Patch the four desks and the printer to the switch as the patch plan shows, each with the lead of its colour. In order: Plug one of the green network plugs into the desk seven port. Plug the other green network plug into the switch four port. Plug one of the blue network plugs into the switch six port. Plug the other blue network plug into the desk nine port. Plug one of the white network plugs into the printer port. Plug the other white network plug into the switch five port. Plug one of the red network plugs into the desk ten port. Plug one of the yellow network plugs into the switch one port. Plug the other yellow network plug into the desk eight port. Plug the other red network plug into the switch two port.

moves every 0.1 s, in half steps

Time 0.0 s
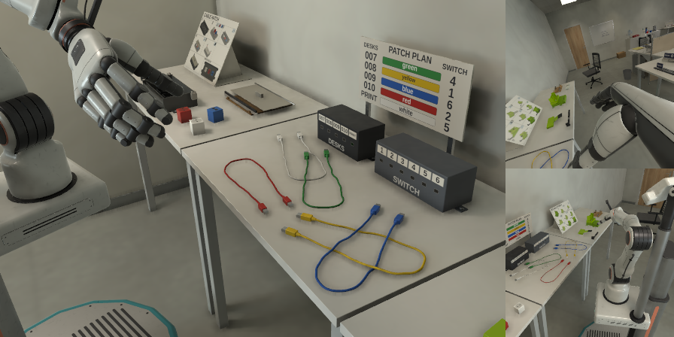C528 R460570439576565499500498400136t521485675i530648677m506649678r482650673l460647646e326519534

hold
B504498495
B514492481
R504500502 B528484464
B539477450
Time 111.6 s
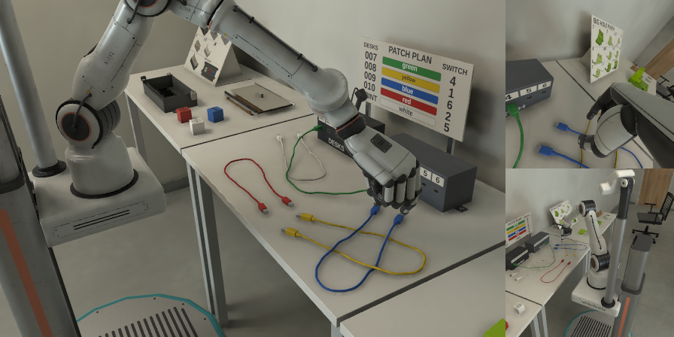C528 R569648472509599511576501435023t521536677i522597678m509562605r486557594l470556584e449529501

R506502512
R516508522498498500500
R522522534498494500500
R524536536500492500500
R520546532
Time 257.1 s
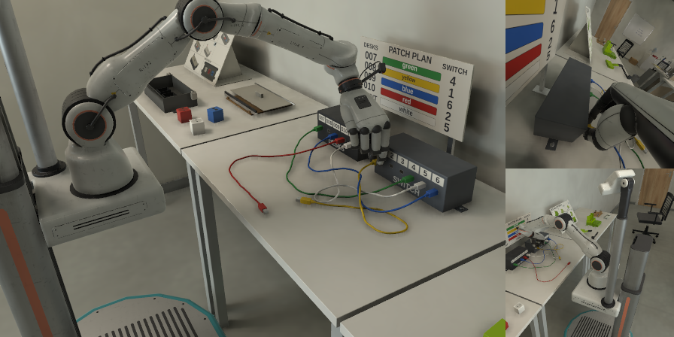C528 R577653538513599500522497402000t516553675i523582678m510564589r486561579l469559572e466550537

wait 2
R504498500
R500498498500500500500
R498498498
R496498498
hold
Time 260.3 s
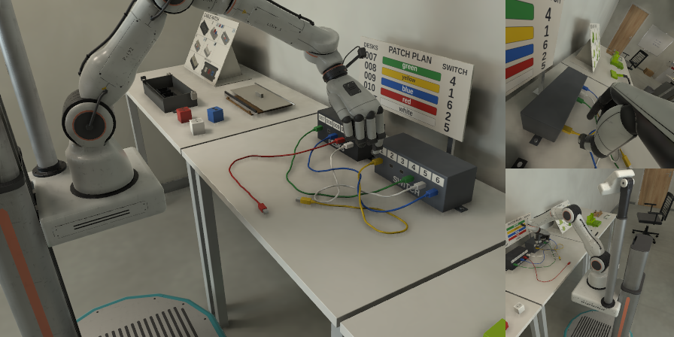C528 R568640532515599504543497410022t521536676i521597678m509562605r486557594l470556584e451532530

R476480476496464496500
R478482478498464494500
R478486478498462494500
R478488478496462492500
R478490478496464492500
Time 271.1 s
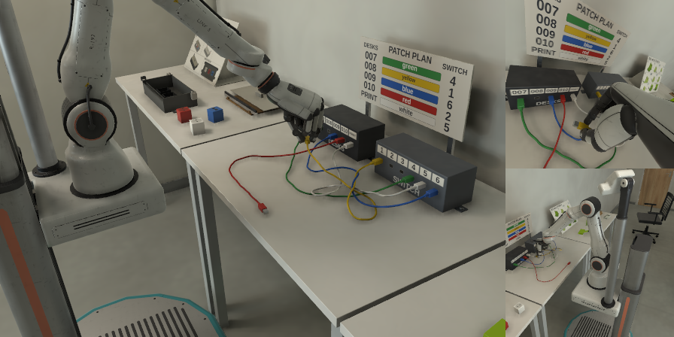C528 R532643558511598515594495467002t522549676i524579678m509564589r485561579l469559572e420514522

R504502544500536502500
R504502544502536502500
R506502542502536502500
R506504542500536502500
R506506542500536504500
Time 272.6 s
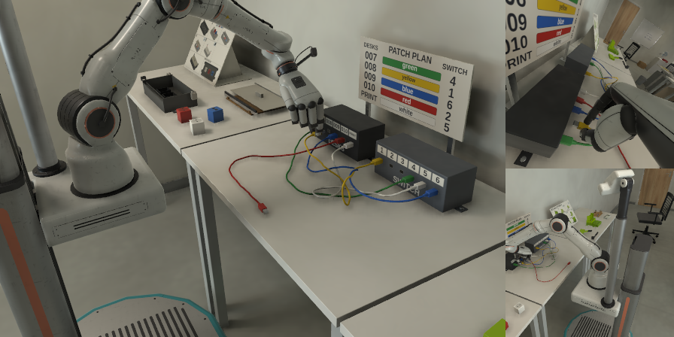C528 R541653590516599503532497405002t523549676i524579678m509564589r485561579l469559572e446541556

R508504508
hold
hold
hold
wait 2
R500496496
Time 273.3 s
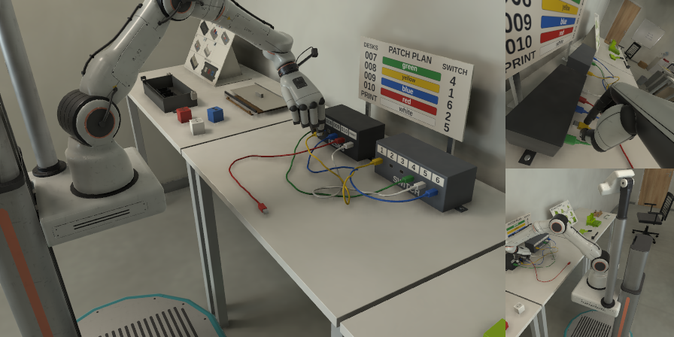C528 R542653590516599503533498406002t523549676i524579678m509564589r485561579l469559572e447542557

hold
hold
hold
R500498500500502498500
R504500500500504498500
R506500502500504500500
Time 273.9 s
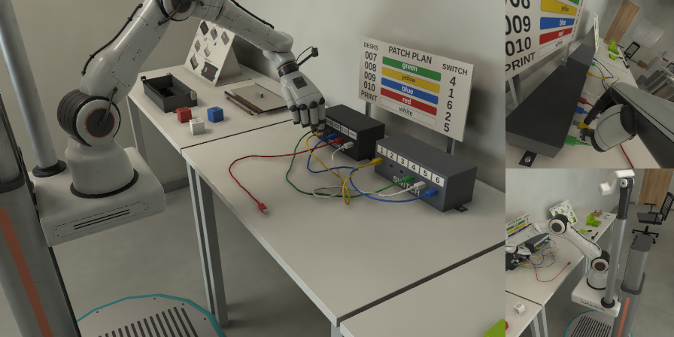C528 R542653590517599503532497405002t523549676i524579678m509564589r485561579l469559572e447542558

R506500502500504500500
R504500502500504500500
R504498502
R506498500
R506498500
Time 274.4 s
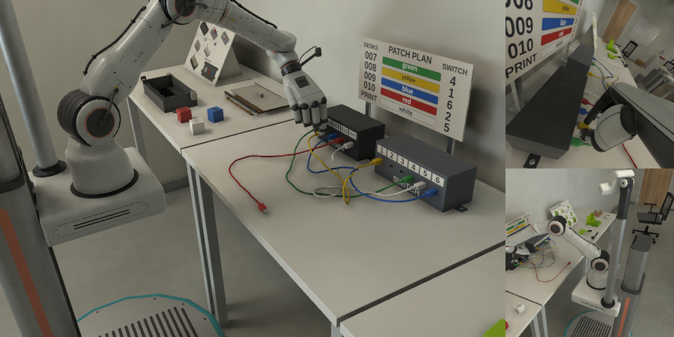C528 R544653591517599502529497404002t523549676i524579678m509564589r485561579l469559572e449545559

R506498500
R506498502
R506498502
R506498502
R506498502
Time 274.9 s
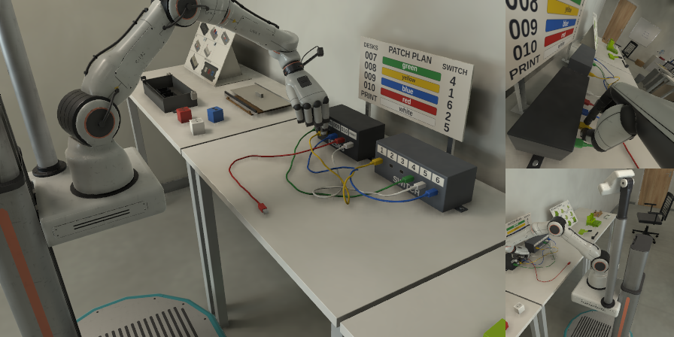C528 R545653592516599502529497404000t522550676i525578678m509564589r485561579l469559572e450546559

R504498500
Rt506518494
hold
hold
hold
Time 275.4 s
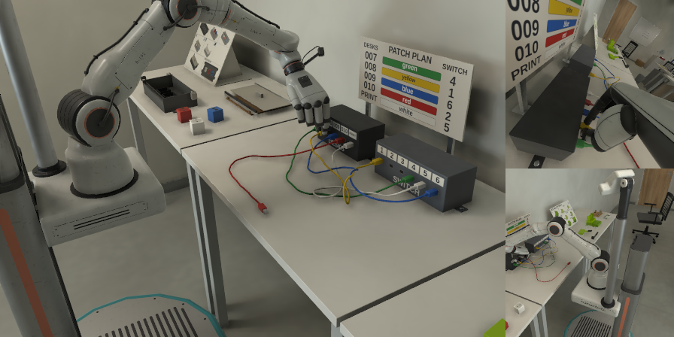C528 R546653592516599502529497404000t522550676i525578678m509564589r485561579l469559572e450547559

hold
hold
hold
R500496500t506523492i503477490
Rt506527490i503473488
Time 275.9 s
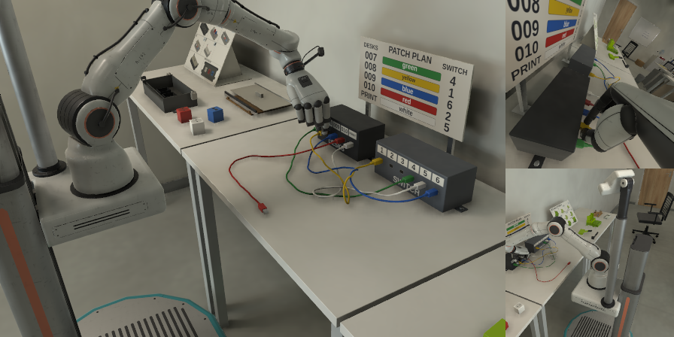C528 R546653592516599502529497404001t522550676i525579678m509564589r485561579l469559572e450547559

R504496502500508500500t506528490i503472488
R506498506502514500500i500470487
R508500510502514500500i494469485
R510500510500512498500t508525491
R508500508500512500500t511525490i501470486
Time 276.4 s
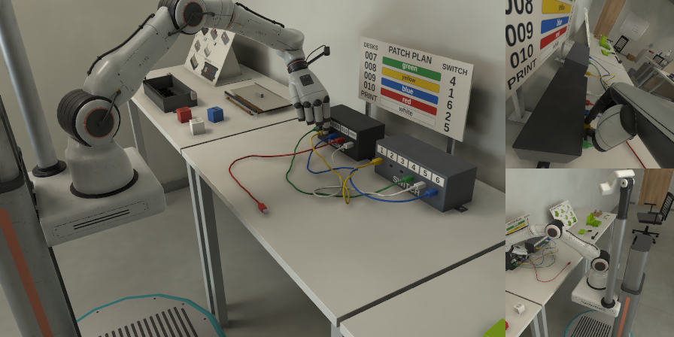C528 R547653593517599500518497402000t518551675i524580678m509564589r485561579l469559572e453552562

R508500506502510500500t514526490i504471487
R512502506
R514500506
R512502506500500498500t507526491i506470487
hold
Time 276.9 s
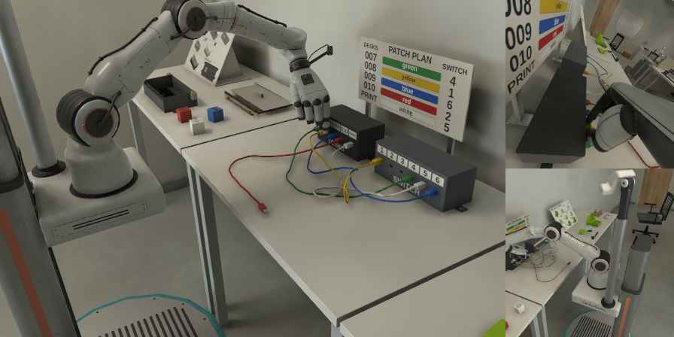C528 R548653594517599499514497401000t515552675i523580678m509564589r485561579l469559572e454555563

R510502504
hold
hold
hold
R504500504502502500500
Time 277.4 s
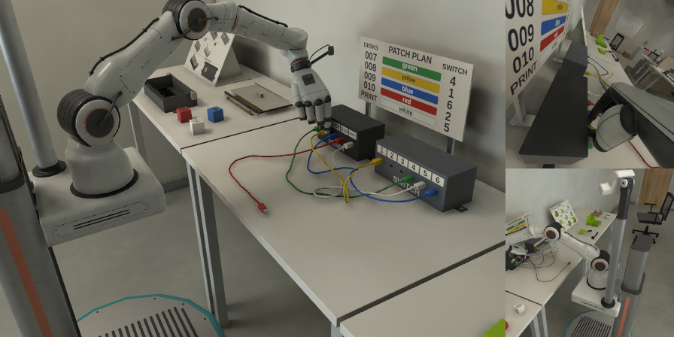C528 R549653594517599499514497401000t515552675i523580678m509564589r485561579l469559572e455555563

R506502504502506500500
R506502504
R506502504500502500500
R506502506500502500500
hold
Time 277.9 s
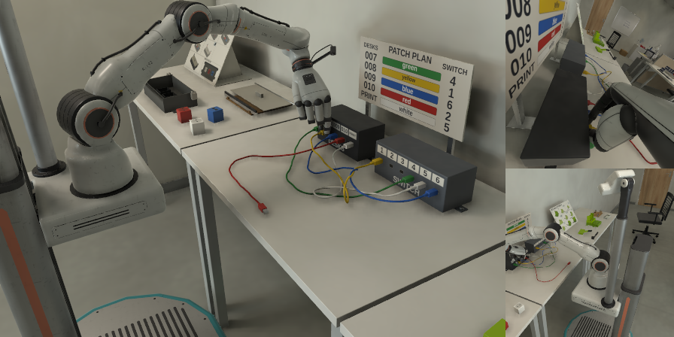C528 R549653594517599499509497400000t513553675i523581678m509564589r485561579l469559572e456558564

R506502504
hold
hold
R502500502
R498498500
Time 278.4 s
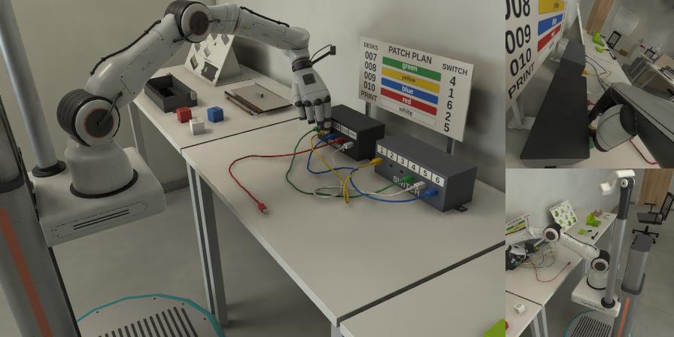C528 R549653594517599499510497401000t514553675i523580678m509564589r485561579l469559572e456557563

R498496498
R496496498
hold
hold
R496498498
hold
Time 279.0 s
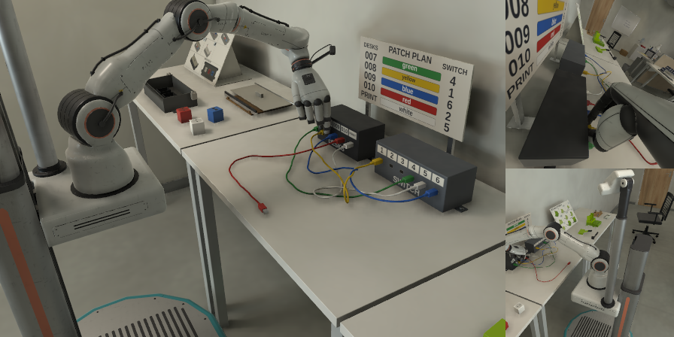C528 R549653594517599499510497401000t515552675i523580678m509564589r485561579l469559572e455556563

R494498498
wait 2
Rt507527490
Rt506520493i504478491
R498496498500500500500t502507498i501492498
R500494500t500499500i500501500
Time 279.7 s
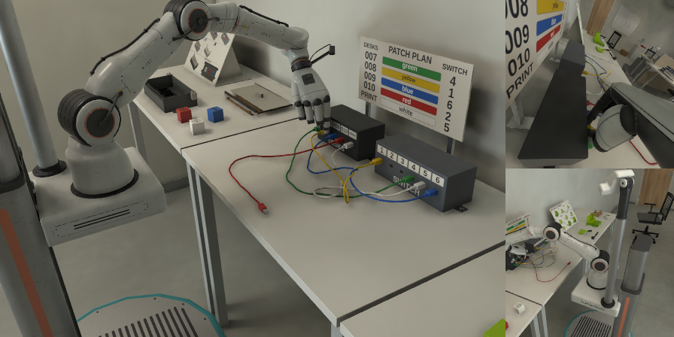C528 R549653594517599499510497401000t515551675i523581679m509564589r485561579l469559572e455556563

R500492500t500499500
Rt501498500i500501499
R498492498t501498500i500501499
R498490498t502494500i499506499m500499502r500499502l500499502
Rt505492501i499507500m500500503
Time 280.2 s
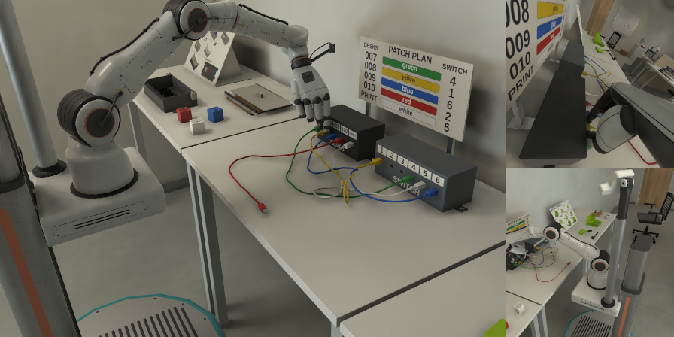C528 R548651594517599499510497401007t515547675i522586678m509563590r485560580l469559573e455556563

R500496498t507492501m500498510r500497508l501497507
Rt508494501i500502500m500499506r500498505l501499504
Rt508494502m499499510r501496506l501498508
R500494500t508490502i500503500m499500507r501498505l501499506
R492480494t508484502i499508500m500500507r500498504
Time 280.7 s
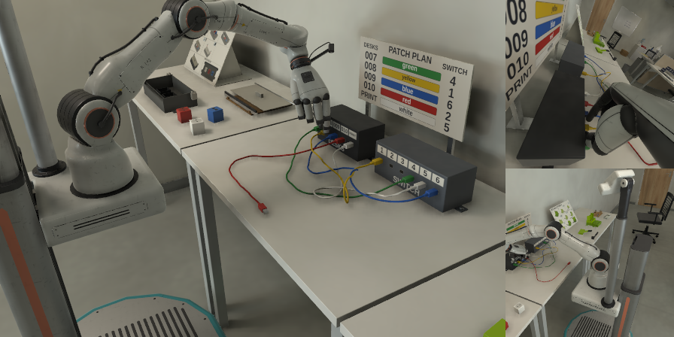C528 R548651594517599499511497401013t520542676i522592678m509562602r486556590l470556583e454555563

R482464484500502500500t508482501i499507500r500500503
R468450468500510500500t506485500m500500502r500501502l500500501
R454450448500518500500r500501502
R444456432502526502500t497505500
R438462424502534502500t495510500r499501502
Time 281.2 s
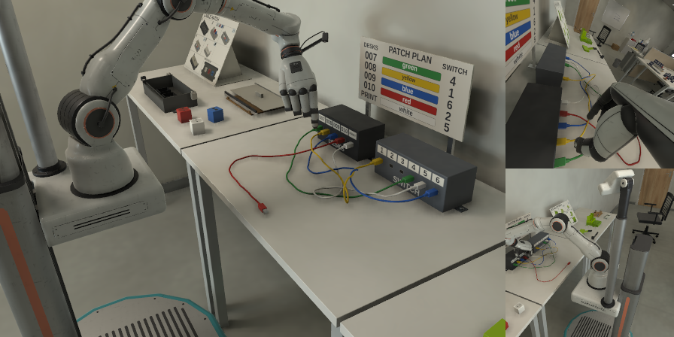C528 R537639582518598499496499400030t525528677i522597678m509562605r486557593l469556584e448541555

R436470422500538504500
R436478420500538504500
R436486420500538504500t499502500
R438490420500540504500
R440494420500540504500
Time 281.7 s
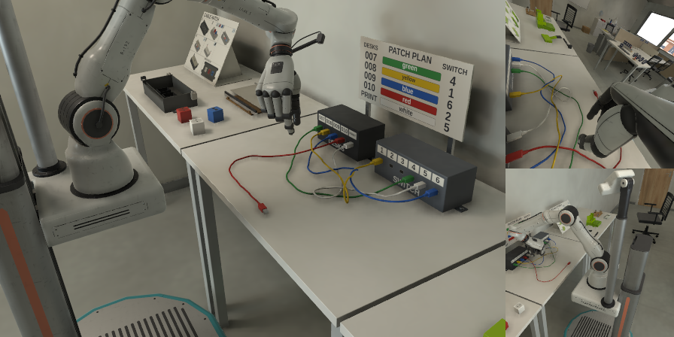C528 R520634561516599495462501407023t522535677i522597678m509562605r486557594l469556584e441530544

R442498420500538504500
R444500424498538504500
R444504424498538504500
R446508424500538504500
R448510426500538504500
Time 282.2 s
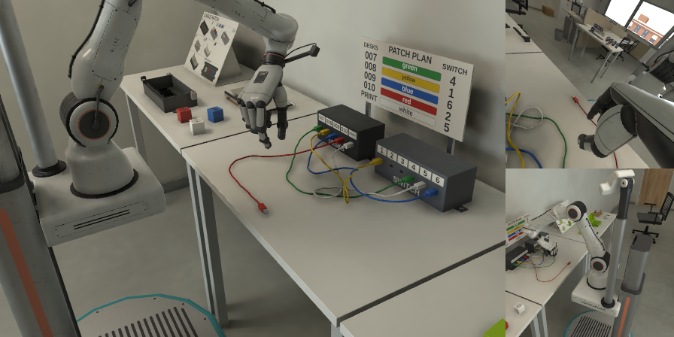C528 R506635541512599491433501425023t522535677i522597678m509562605r486557594l469556584e436523534

R450512430500540504500
R452516432500540504500
R456522434500538504500
R460526436500536502500
R468530446500534502500
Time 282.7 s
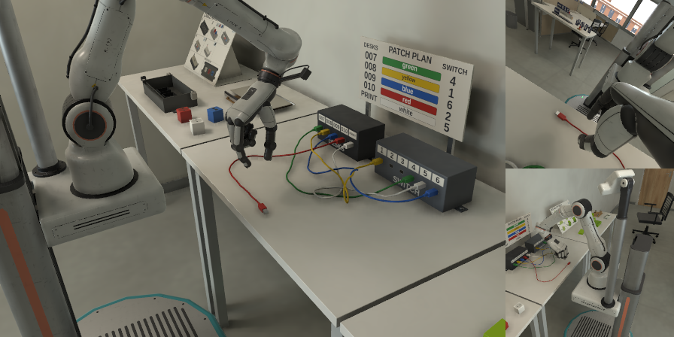C528 R494641524507599488412501453023t522535677i522597678m509562605r486557594l469556584e434520525

R476532456500530502500
R484532468500524502500
R490528478500518500500
R496514490
hold
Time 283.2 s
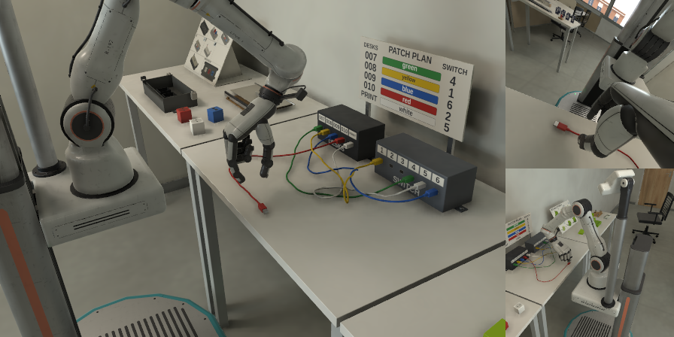C528 R491648518505599487405500468023t522535677i522597678m509562605r486557594l469556584e438522522

R498498500500500500500
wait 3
R498500500
hold
R498500500
hold
hold
R504502486
R510510472500502500500
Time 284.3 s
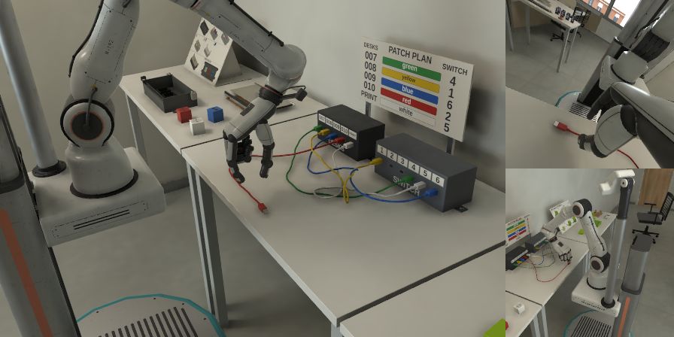C528 R491648517505599487405500468023t522535677i522597678m509562605r486557594l469556584e439522522

R516524460
R518536458
R516546466
R512546476
R504538486
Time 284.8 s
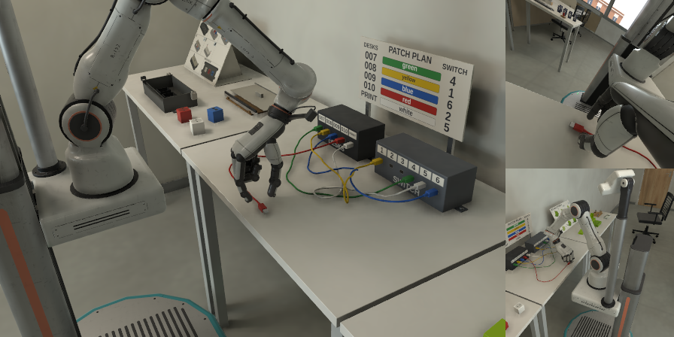C528 R495659508504599487405500469023t522535677i522597678m509562605r486557594l469556584e447527520

R500526494
R498512500500500498500
hold
R498498500
hold
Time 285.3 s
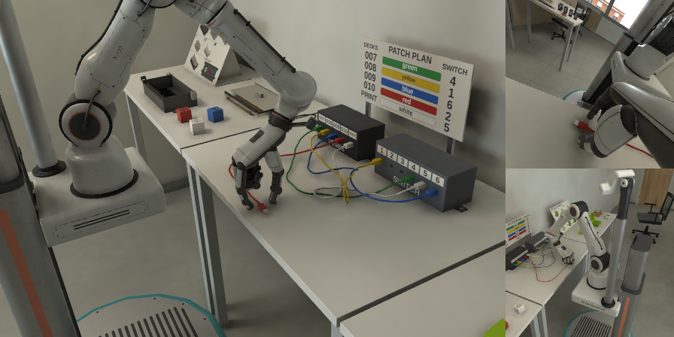C528 R495663507504599487405500469023t522535677i522597678m509562605r486557594l469556584e449528520

hold
R498500500500502500500
R498502500
R500504498500502500500
R500504498
R498504500
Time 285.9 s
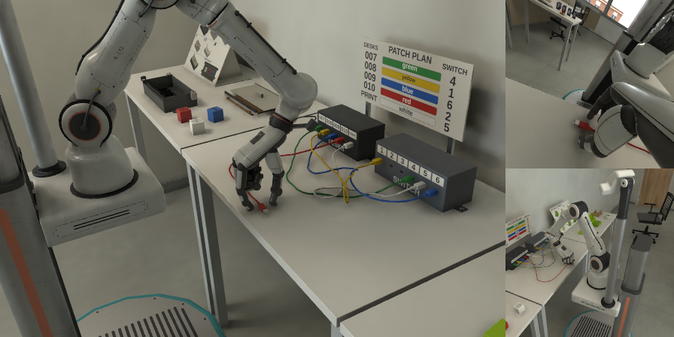C528 R496663507504599487404500471023t522535677i522597678m509562605r486557594l469556584e449528520

R498498500
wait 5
Rt500501500i500499500
R498500500t500505500i500496500
hold
Rt500505500i500495500
Rt500505500i500495500
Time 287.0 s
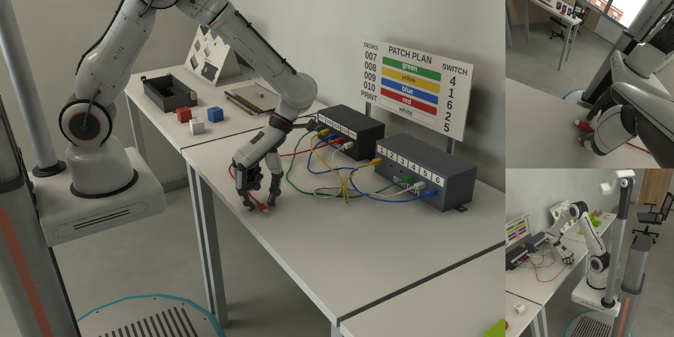C528 R495663507504599487404500471017t522540677i522594678m509562605r486557594l469556584e449528520

Ri500495500
Rt499504500i500495500
Rt499505500i500495500
Ri500495500
Rt500505500i500494500
